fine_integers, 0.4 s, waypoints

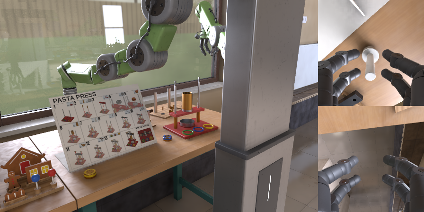R 534 -512 378, -2 -27 -96, 100 -8 0, 39, tips 18 -28 147, 18 27 147, -18 27 146, -18 -27 146. L 619 332 92, 0 0 -100, 64 77 0, 36, tips 19 25 146, 18 -26 146, -18 -25 146, -18 26 146. Base. Camera -515 693 509, 76 -58 -28, -61 -79 -2
53378,-51151,37841,21636,19929,-2935,3898,1842,-2756,14673,1842,2742,14677,-1842,2689,14634,-1842,-2703,14650,61928,33175,9220,10629,29548,20,3551,1882,2539,14633,1842,-2612,14632,-1842,-2547,14621,-1842,2624,14627,0,0,0

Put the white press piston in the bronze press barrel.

53290,-51209,37833,21637,19926,-2939,3884,1842,-2750,14675,1842,2728,14678,-1842,2727,14706,-1842,-2660,14661,61794,33149,9271,10727,29566,72,3584,1882,2606,14642,1842,-2653,14641,-1842,-2113,14624,-1842,2189,14630,-6,3,2
